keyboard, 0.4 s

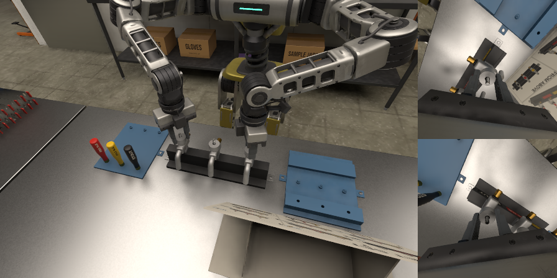R -129 517 496, 0 100 0, 88 0 47, 33. L 82 517 431, 0 100 0, 7 0 -100, 33. Base. Camera 1498, -6 73 68, 100 8 0

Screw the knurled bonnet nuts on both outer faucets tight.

R> r1 e47 x10 L> e47 x10
